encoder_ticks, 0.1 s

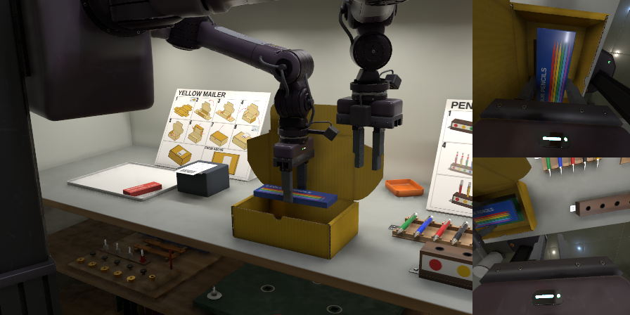R joints 95 47 -102 96 -81 2 123, 498 -238 1012, 0 0 -100, 26 -97 0, 24. L joints 82 0 -107 68 -71 -1 90, 488 -39 903, 0 0 -100, -93 -36 0, 57. Torso joints 827. Base. Camera -215 -847 1264, 54 80 -25, 82 -57 -5
3124,2586,889,3140,1125,2070,3453,24,2982,2052,832,2820,1240,2031,3069,57,827,0,0,2048

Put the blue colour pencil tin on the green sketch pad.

3124,2585,889,3139,1125,2070,3452,24,2953,2039,816,2784,1264,2023,3051,48,827,0,0,2048
